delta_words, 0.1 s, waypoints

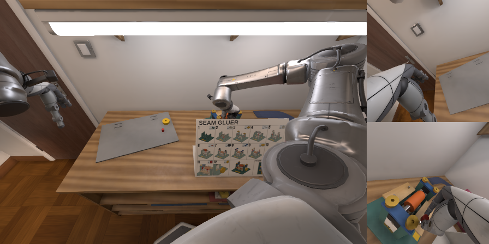R 260 527 551, 0 100 0, 87 0 50, 5, tips 16 35 134, 17 63 135, 7 48 68, -11 47 60. L -422 293 343, 0 100 0, 50 0 -86, 104, tips 9 10 133, 25 -112 135, 6 -113 135, -11 -113 131. Base. Head -30 44. Camera 654, 0 70 71, 100 0 0

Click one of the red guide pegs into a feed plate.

R down 11 tipaway 0 close 5t502520493i503481492m500499500r500499500 L near 1 tipaway 0 B500500500 E497499
